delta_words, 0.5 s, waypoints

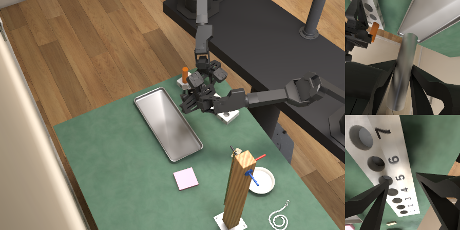R 131 1509 1198, 16 97 -18, 73 1 68, 50. L 26 1365 1060, -56 51 65, -76 0 -65, 23. Camera 1550, -1 82 58, 100 1 0

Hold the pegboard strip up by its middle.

R right 1 down 19 near 3 open 1 L right 0 tipaway 0 close 4
